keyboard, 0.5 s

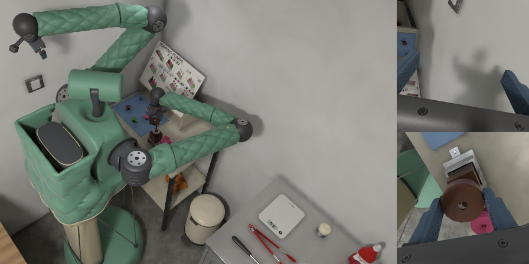R -27 1522 1327, 0 100 0, 86 0 52, 54. L -549 964 1193, -19 83 53, -68 -50 54, 110. Base. Camera 1713, 11 76 64, 99 -15 0

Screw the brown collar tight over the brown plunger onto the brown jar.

R> d7 f10 s13 x10
